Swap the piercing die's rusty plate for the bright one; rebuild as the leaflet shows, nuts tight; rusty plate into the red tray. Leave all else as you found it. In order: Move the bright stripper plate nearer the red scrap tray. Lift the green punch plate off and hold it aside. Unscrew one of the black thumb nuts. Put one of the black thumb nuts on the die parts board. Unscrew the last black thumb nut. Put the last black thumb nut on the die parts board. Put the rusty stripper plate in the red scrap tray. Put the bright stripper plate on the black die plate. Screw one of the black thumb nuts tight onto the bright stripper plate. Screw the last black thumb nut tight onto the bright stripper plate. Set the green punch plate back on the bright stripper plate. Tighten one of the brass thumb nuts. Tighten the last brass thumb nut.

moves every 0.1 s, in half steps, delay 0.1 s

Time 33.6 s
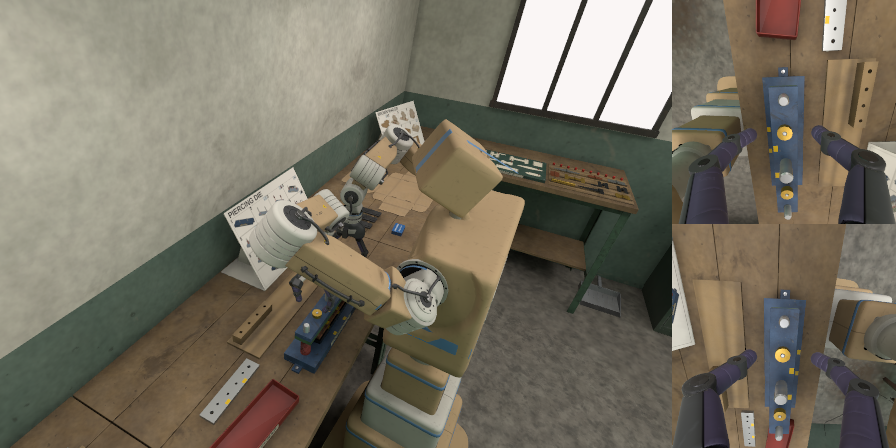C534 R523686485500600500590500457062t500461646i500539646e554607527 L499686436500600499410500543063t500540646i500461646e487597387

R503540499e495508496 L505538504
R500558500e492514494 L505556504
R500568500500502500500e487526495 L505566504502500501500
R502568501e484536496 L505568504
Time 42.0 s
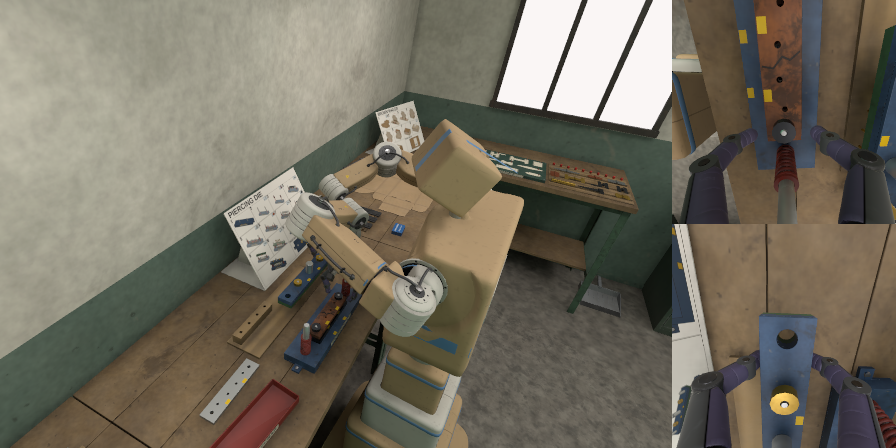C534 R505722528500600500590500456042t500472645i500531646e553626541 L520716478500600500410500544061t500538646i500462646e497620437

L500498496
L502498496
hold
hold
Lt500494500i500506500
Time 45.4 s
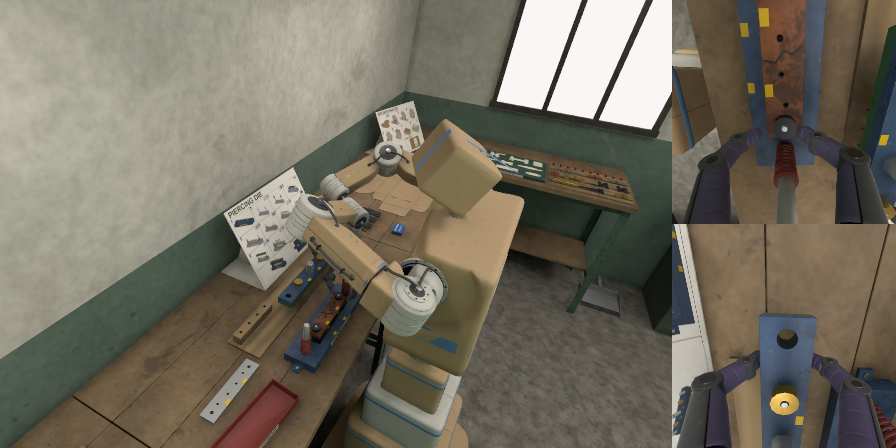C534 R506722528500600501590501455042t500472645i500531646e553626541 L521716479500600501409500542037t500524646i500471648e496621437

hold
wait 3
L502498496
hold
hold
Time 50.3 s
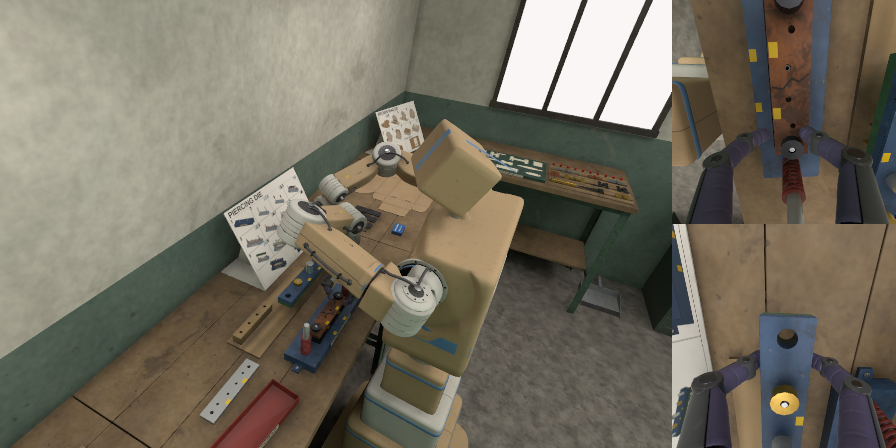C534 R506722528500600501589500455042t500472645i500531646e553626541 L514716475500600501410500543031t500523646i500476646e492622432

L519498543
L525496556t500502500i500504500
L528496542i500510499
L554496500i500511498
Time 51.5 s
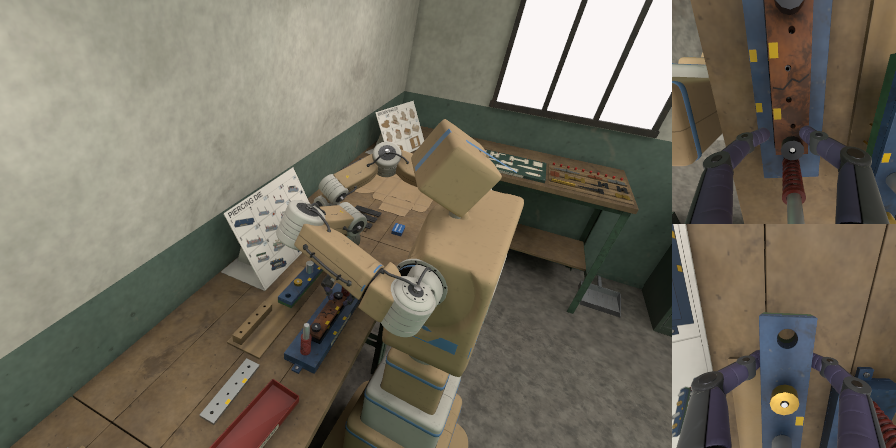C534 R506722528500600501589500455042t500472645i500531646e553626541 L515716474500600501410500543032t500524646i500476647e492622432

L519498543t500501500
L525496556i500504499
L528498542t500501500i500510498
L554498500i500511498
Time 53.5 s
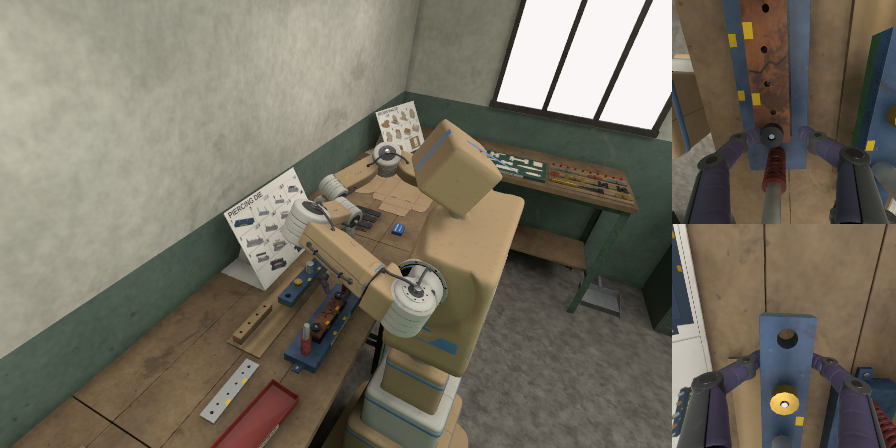C534 R506722528500600501589500455042t500472645i500531646e553626541 L517716482501600500410500544040t500524646i500468648e497624439

L563498478e514498512
L537498457i500501500
L494498452500500500500i500498501
L477498450i500497501
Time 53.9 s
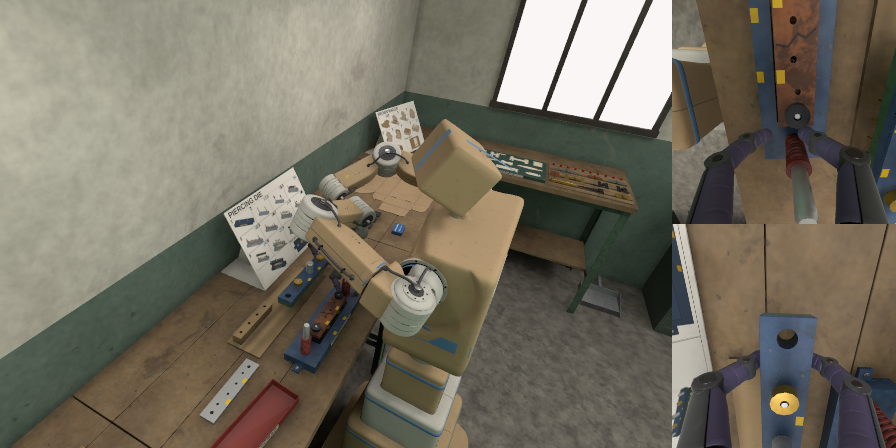C534 R506722528500600501589500455042t500472645i500531646e553626541 L525716479500600502410499543031t500526646i500479646e496623438

L479500442
L460498475t500491498
L441498517t500492498
L469498539t500498499
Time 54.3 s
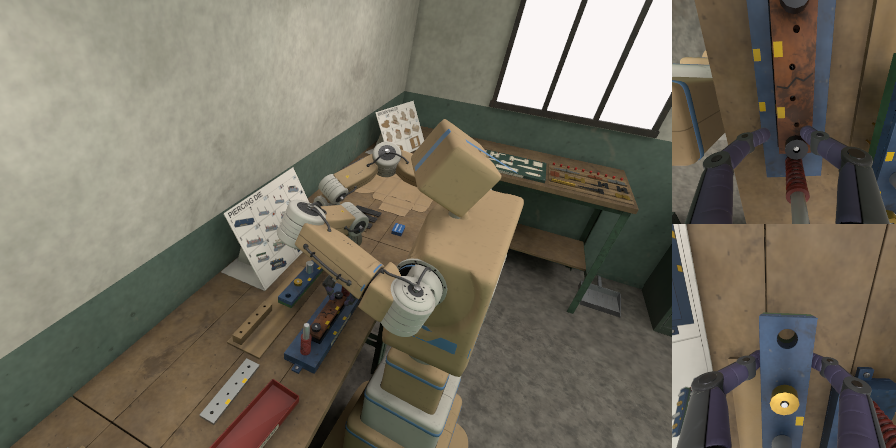C534 R506722528500600501589500455042t500472645i500531646e553626541 L515716474500600501410500543031t500523646i500476646e491623432

L511498541t500501500
L527496550t500502501
L525496556i500507499
L544498520i500511498
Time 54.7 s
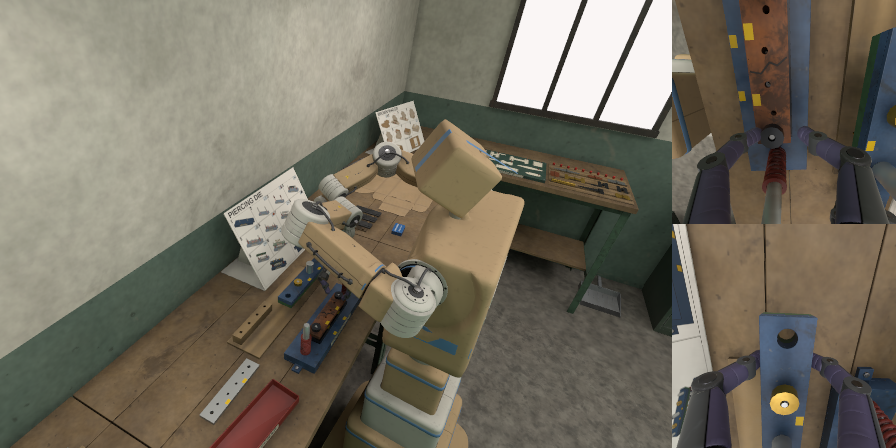C534 R506722528500600501589500455042t500472645i500531646e553626541 L517716482501600500410501544040t500524646i500468648e497624439

L564498476i500507499
L535496456i500502500
L490498455i500499500
L477498450e468490463
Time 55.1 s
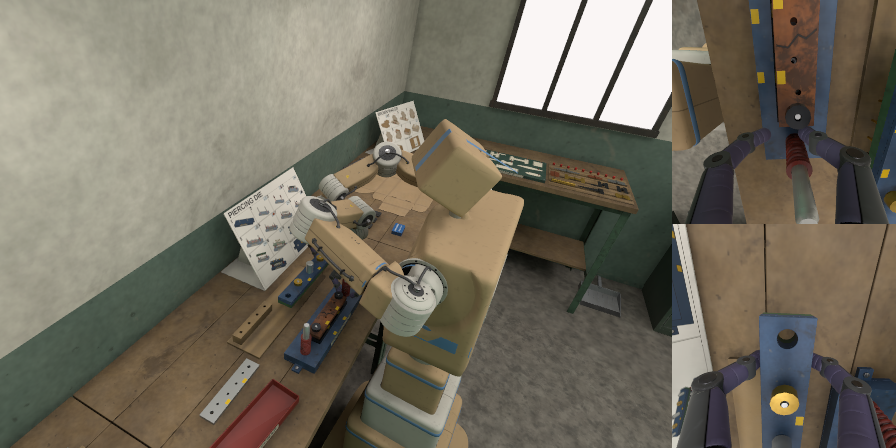C534 R506722528500600500589500455042t500472645i500531646e553626541 L524716478500600501410499543036t500529647i500477646e496624438

L479500442t500494499e471492464
L460498475t500491498
L441498517t500492498
L467498538t500499499
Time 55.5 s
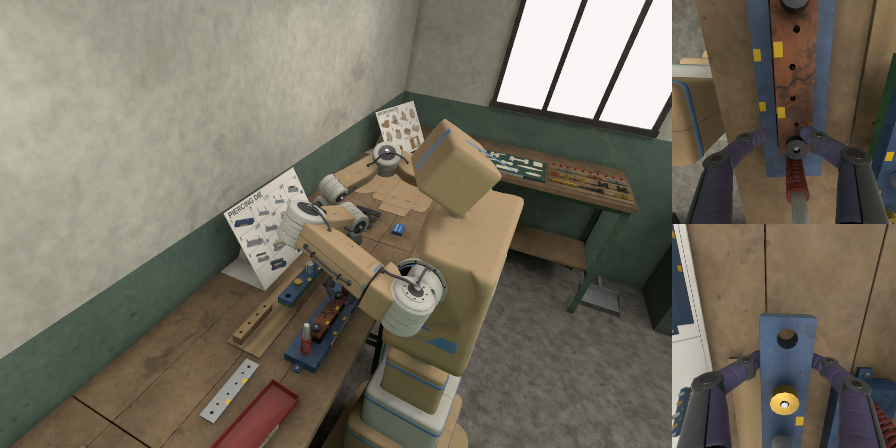C534 R506722528501600501589500455042t500472645i500531646e553626541 L517716473500600501410500543032t500524646i500476646e491623432

L511498541t500501500
L527496550
L527496556i500507500
L544498520i500511499
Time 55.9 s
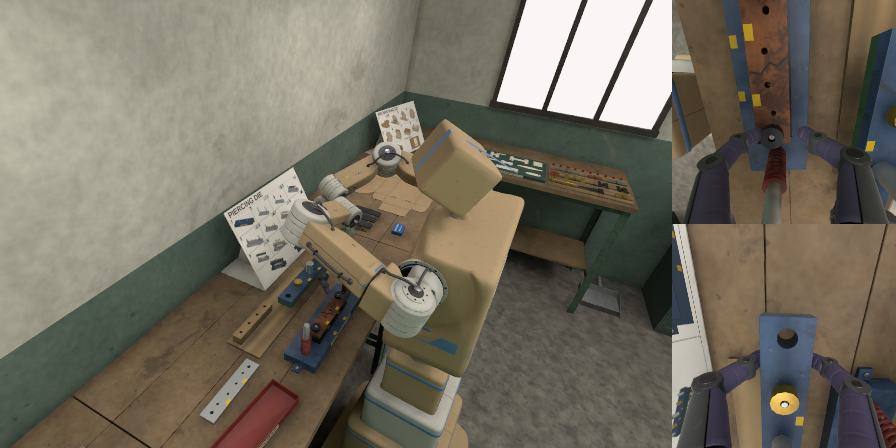C534 R506722528500600501589500455042t500472645i500531646e553626541 L518716483500600500410500543037t500524646i500471647e497624439

L564498476
L535496456i500502499
L493496454
L477498450i500499500
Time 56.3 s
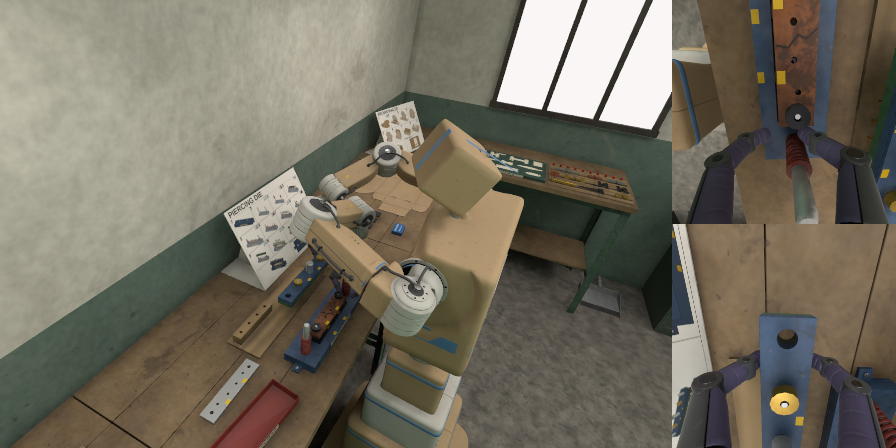C534 R506722528500600500589500455042t500472645i500531646e553626541 L524716479500600502410499544036t500529647i500477646e496624438

L477500441
L460500475t500491499
L440498519t500492499
L469496539t500498500
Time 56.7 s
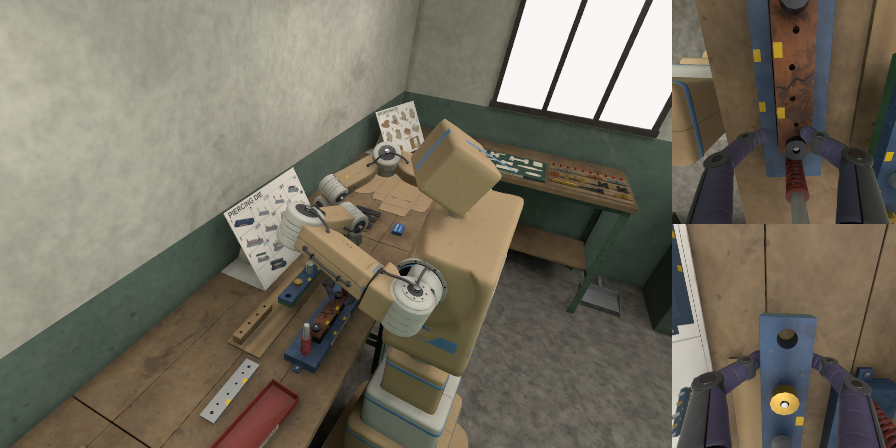C534 R506722528501600501589500455042t500472645i500531646e553626541 L517716473500600501410500543032t500524646i500477647e491624432

L511496541t500501500
L527496550
L527496556
L542498519i500511498e526500526
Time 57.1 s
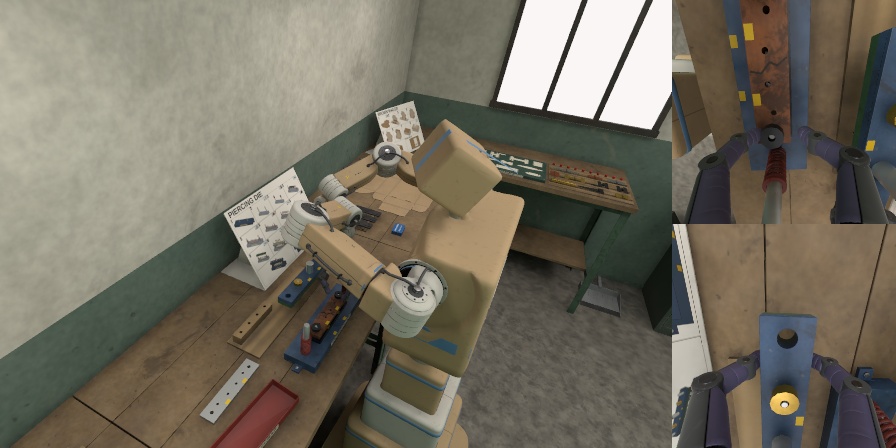C534 R506722528500600501589500455042t500472645i500531646e553626541 L517716482501600500410501544040t500524646i500468648e497625439

L563498478e514498512
L535498456i500502500e491496490
L494498452e473498472
L477498450i500499500
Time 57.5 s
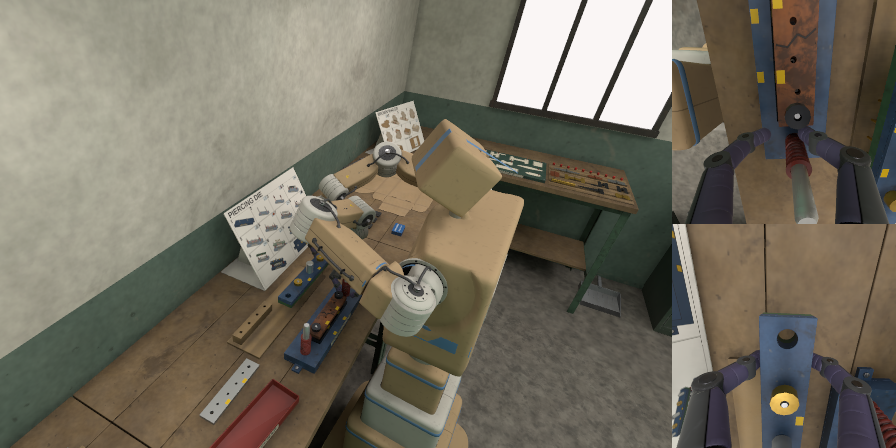C534 R506722528500600500589500455042t500472645i500531646e553626541 L524716478500600501410499543036t500530647i500477647e496623438

L480500444
L462498476t500491499
L442496520t500494499
L466498540t500499500
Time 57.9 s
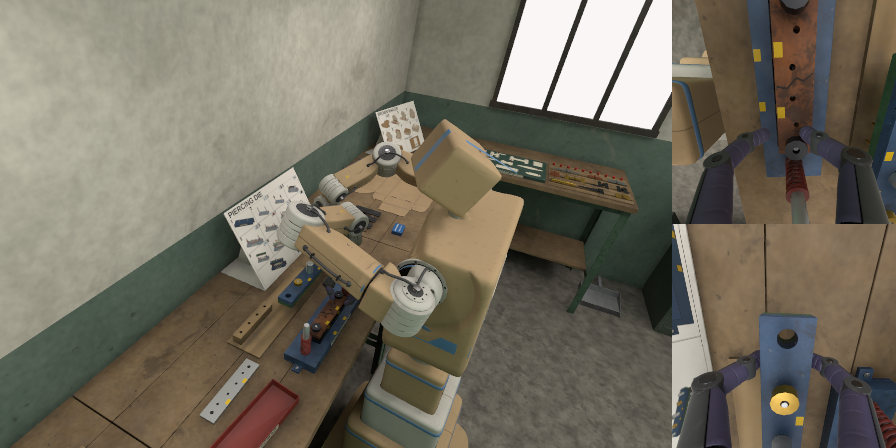C534 R506722528500600501589500455042t500472645i500531646e553626541 L515716474500600501410500543031t500523646i500476646e491623432

L511498541
L525496549
L524498553t500501500i500508499
L543498517i500511498
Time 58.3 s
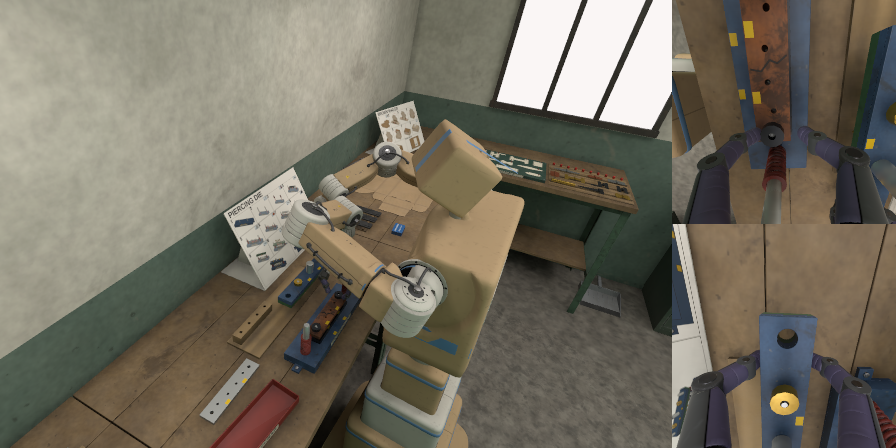C534 R506722528500600501589500455042t500472645i500531646e553626541 L517716482501600500410501543039t500524646i500468648e497624439

L564498476i500508499
L535498456i500502500
L491498458i500499500
L469498476
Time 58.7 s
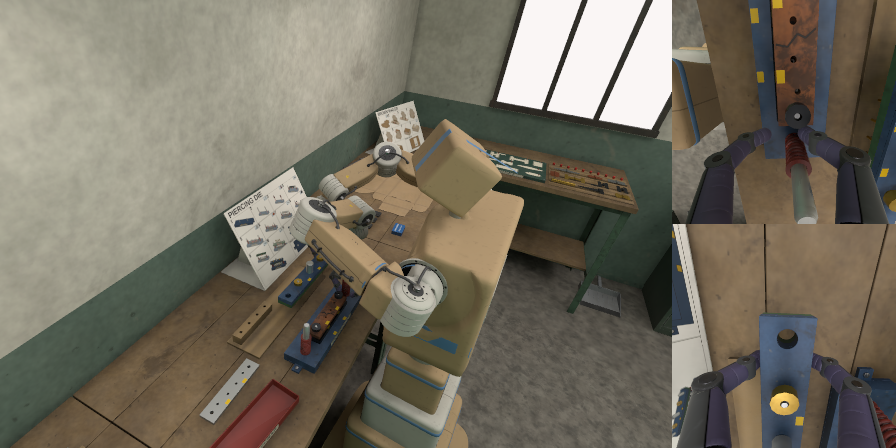C534 R506722528500600501589500455042t500472645i500531646e553626541 L525716479500600501410499543033t500527647i500478646e496625438

L471500492t500495499
L484498502t500495499
Lt500498500
Lt500499500
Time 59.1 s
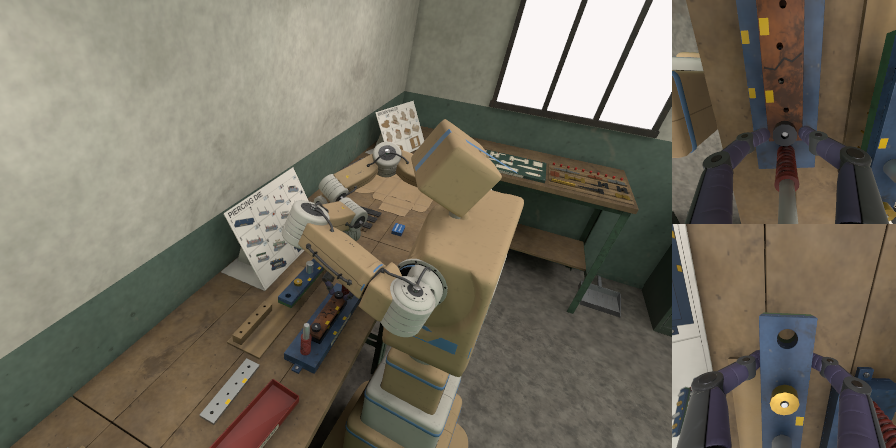C534 R506722528501600501589500455042t500472645i500531646e553626541 L519716478500600500410500543031t500524646i500476646e494625436

L501498498t500501500
Lt500495500i500504500
hold
Li500504500
Lt500495500i500504500
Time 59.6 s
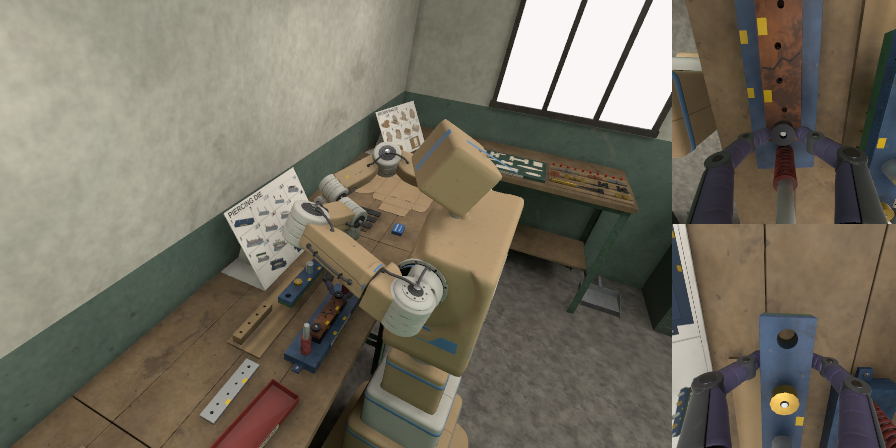C534 R506722528501600501589500455042t500472645i500531646e553626541 L519716478500600500410500543025t500520646i500479646e494625436

Lt500494498i500508498
Lt500482492i500525489
Lt500472485i500539477
Lt500470483i500542474
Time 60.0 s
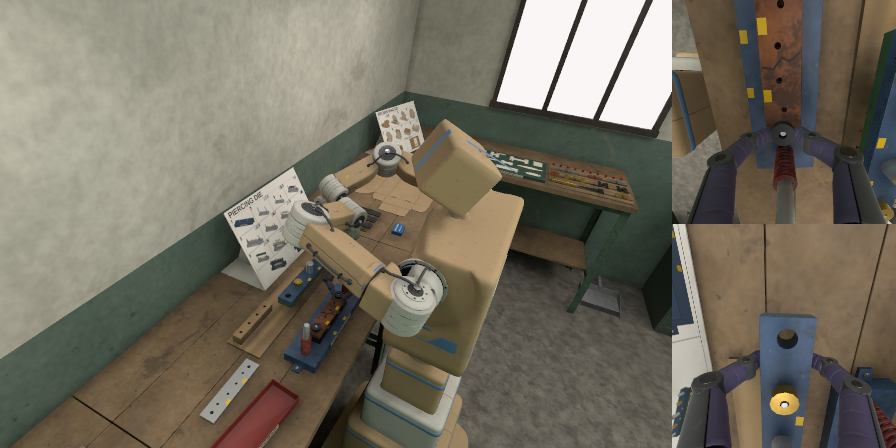C534 R506722528501600501589500455042t500472645i500531646e553626541 L519716478500600500410500543020t500517645i500481646e494625436

L503498499500494500500i500542474
L503498499500456500500e506488502
L503496497500416500500
L503496497500398500500e502496501
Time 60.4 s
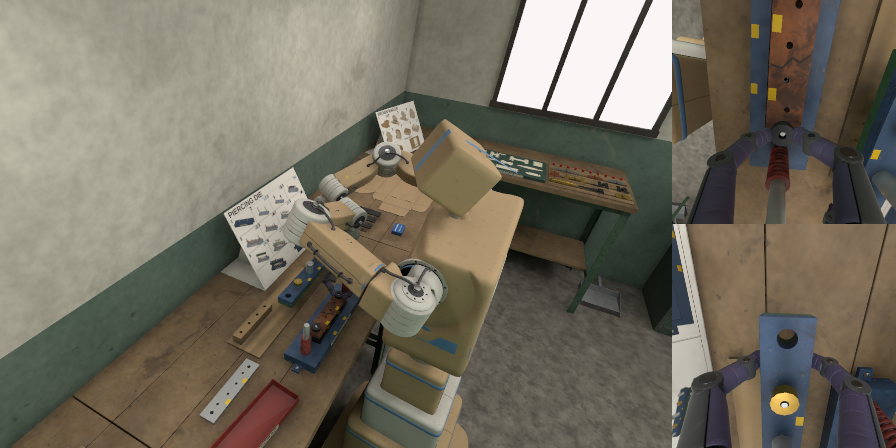C534 R506722528501600501589500455042t500472645i500531646e553626541 L519716478500600500401500513019t500517645i500481646e495624436

L503496497500398500500e500498500
L503494499500422500500
L504490500500456500500
L503484499500486500500
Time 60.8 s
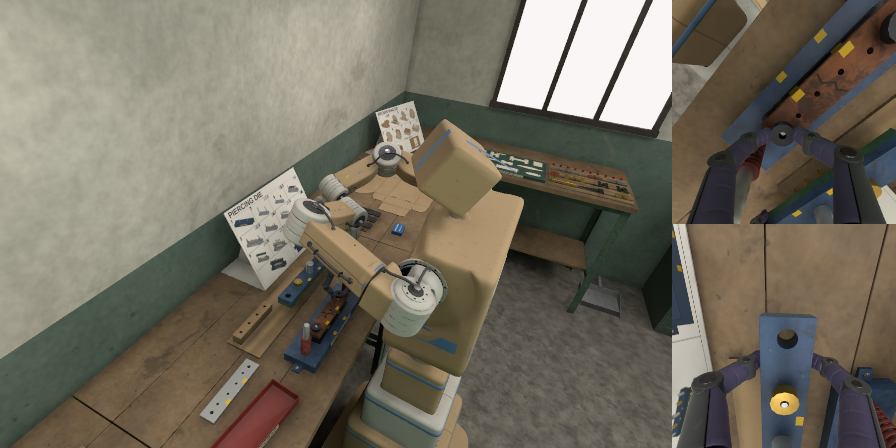C534 R506722528501600501589500455042t500472645i500531646e553626541 L519715478500600500410499457019t500517645i500481646e495623436

L503478499500506500500
L504474500500520500500
L501472498500526500500
L493472495500520500500
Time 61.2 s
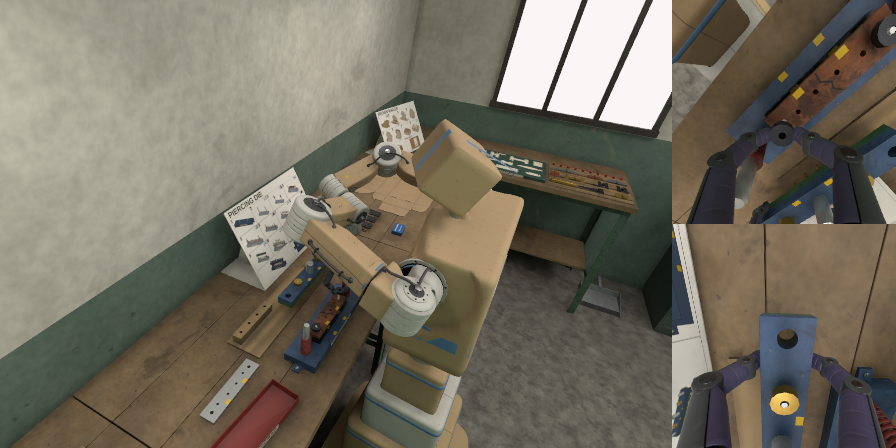C534 R506722528501600501589500455042t500472645i500531646e553626541 L520711478500600500405500468019t500516645i500481646e495620436

L482474491500512500500
L461484480500514500500
L442494472500520500500e472488458
L429500462500528500500e468488450
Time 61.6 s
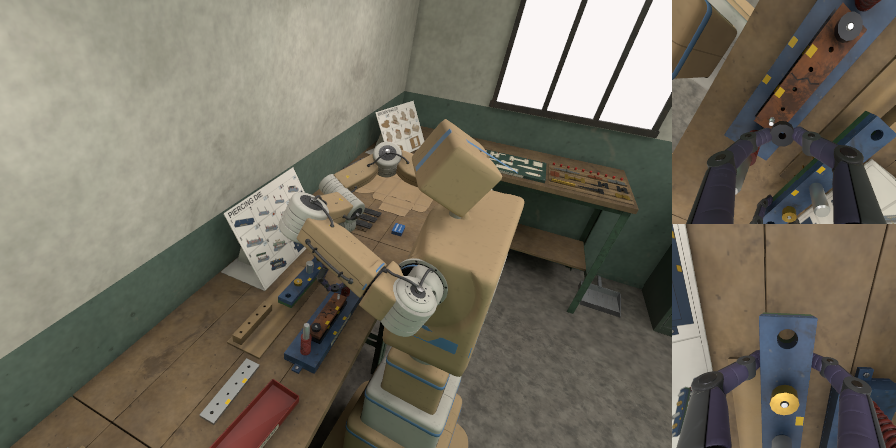C534 R506722528501600501589500455042t500472645i500531646e553626541 L512708475500600500402500479019t500516645i500481646e491617429

L425502456500536500500
L430506454500538500500
L437510455500538500500
L438514455499538502500
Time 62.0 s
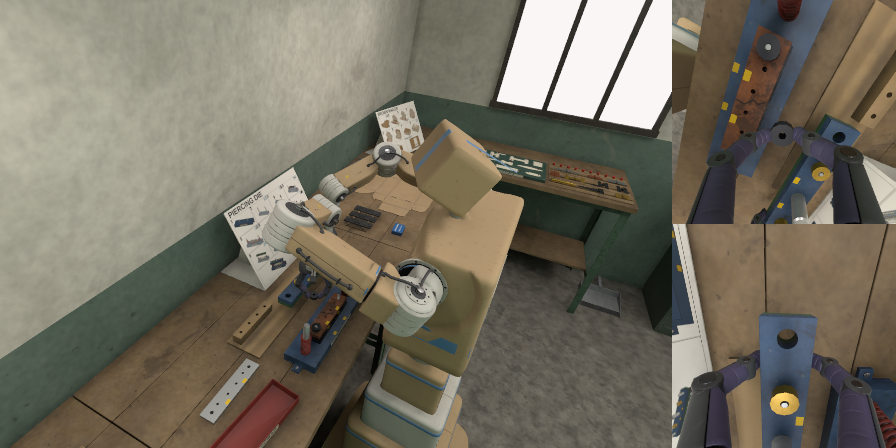C534 R506722528501600501589500455042t500472645i500531646e553626541 L496710465500600500400500506019t500516645i500481646e485616418

L436522461499538502500
L436536472499538502500
L436548482500536500500
L445558492500530500500
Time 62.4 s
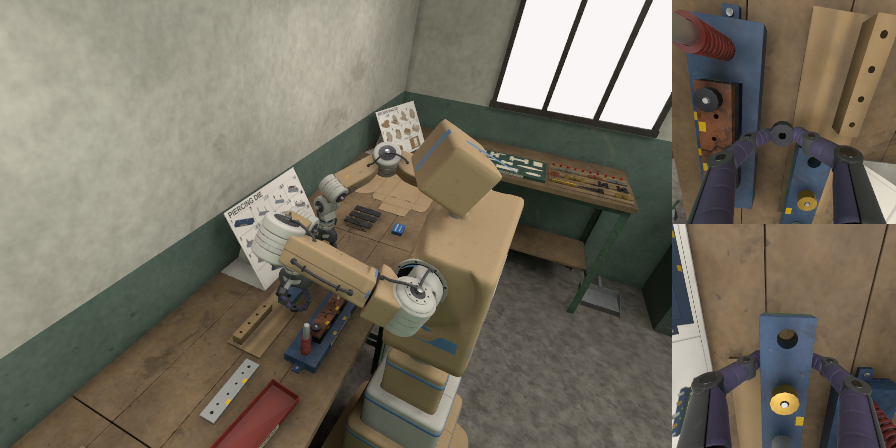C534 R506722528501600501589500455042t500472645i500531646e553626541 L482718459501600500406501533019t500516645i500481646e481620412

L458562502501522503500
L479552504501512503500
L495540502
L503520499
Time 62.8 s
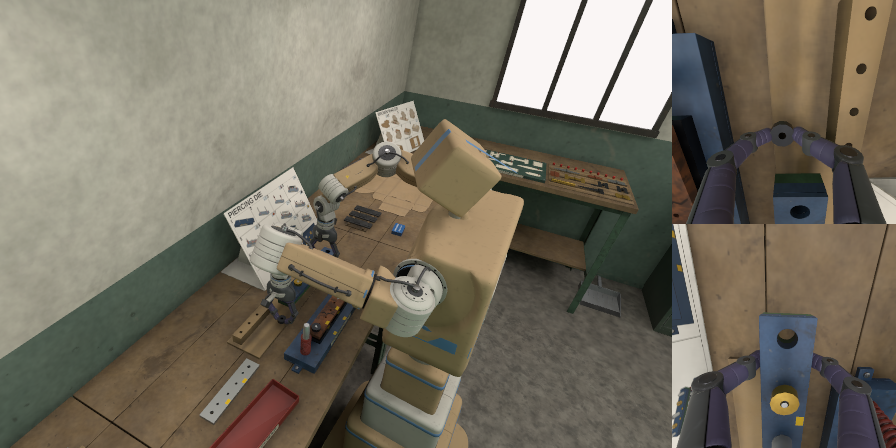C534 R506722528501600501590500455042t500472645i500531646e553626541 L476730459500600500410500543019t500516645i500481646e480628414

hold
hold
Lt500485494i500524490
Lt500499500i500501500
Lt500502500i500498500
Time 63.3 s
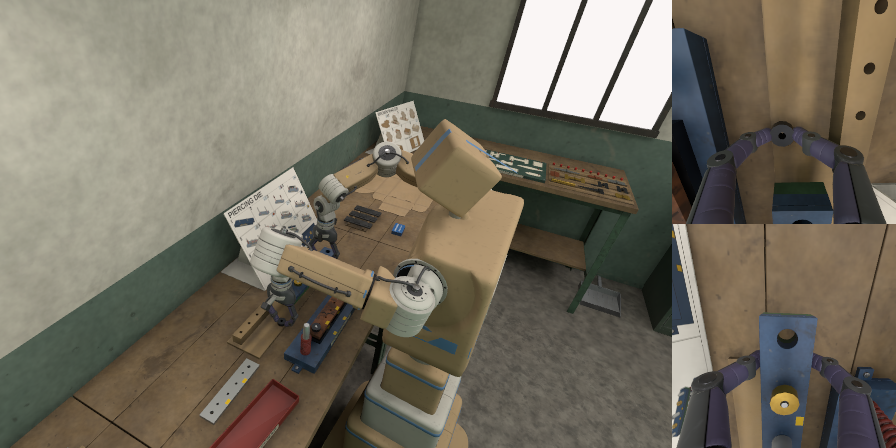C534 R506722528501600501589500455042t500472645i500531646e553626541 L476730459500600500410500543022t500517645i500479646e480629414

Lt500504500i500497500
Lt500508500i500495500
L503498499500502500500t500510501i500494500
Lt500511501i500496500
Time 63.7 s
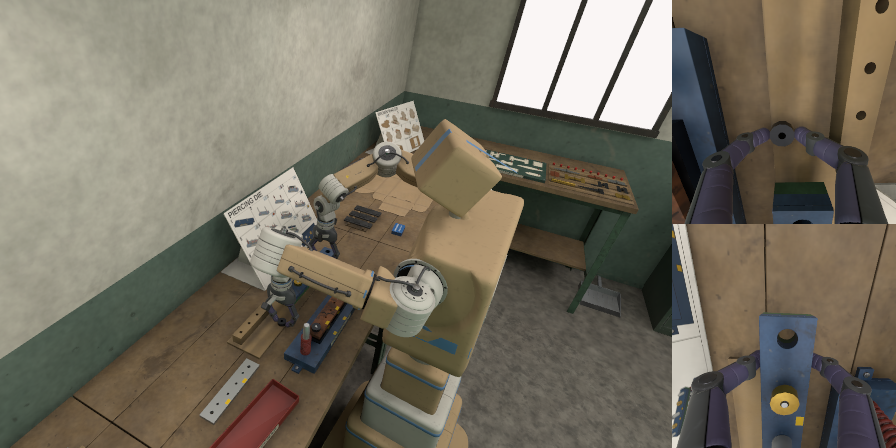C534 R506722528501600501589500455042t500472645i500531646e553626541 L476730459500600500410500544034t500524645i500474646e480629414

L501498498500500500500t500509501
L503488499t500507501
L505468498t500505501
L517448490t500499501
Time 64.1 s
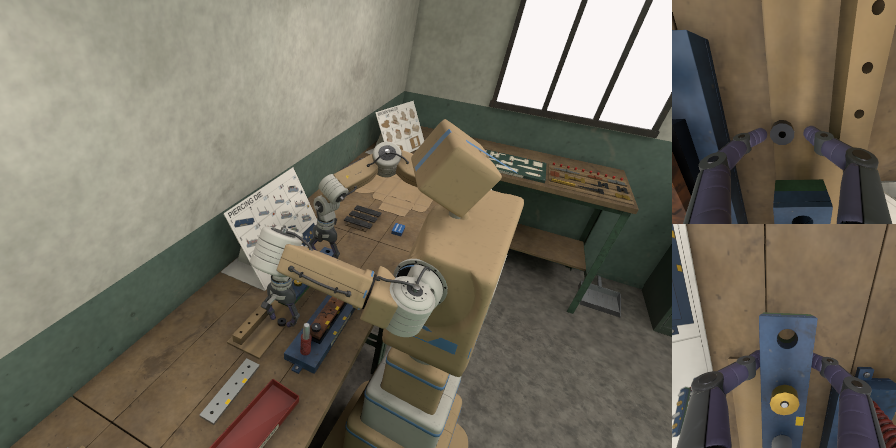C534 R506722528501600501589500455042t500472645i500531646e553626541 L476727459500600500410500544043t500532646i500473646e480627413

L535438478t500496500
L553434470
L567434463t500497500
L578444456
